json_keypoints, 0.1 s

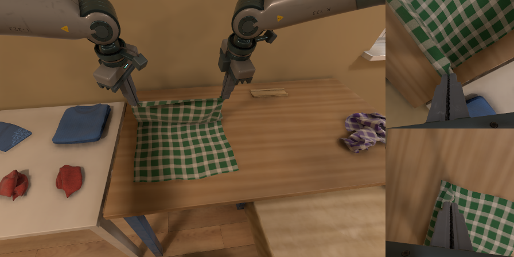R 628 -169 1021, 27 2 -96, -95 -15 -27, 2. L 622 138 1021, 26 0 -97, -86 45 -23, 2. Base. Head -6 46. Camera 136 -8 1378, 69 -7 -72, -10 -100 0
{"right": {"points": [595.4, -170.7, 1136.5, 638.2, -167.1, 1023.9, 616.9, -170.4, 1017.9]}, "left": {"points": [591.0, 138.2, 1137.1, 612.7, 143.5, 1018.6, 632.0, 133.4, 1023.8]}, "base": [0.0, 0.0, 0.000], "head": [-0.099, 0.800]}

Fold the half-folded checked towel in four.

{"right": {"points": [572.3, -171.8, 1115.7, 613.5, -169.3, 1002.5, 594.4, -172.4, 997.3]}, "left": {"points": [568.1, 138.6, 1116.8, 590.3, 144.2, 998.5, 607.6, 135.2, 1003.1]}, "head": [-0.099, 0.799]}
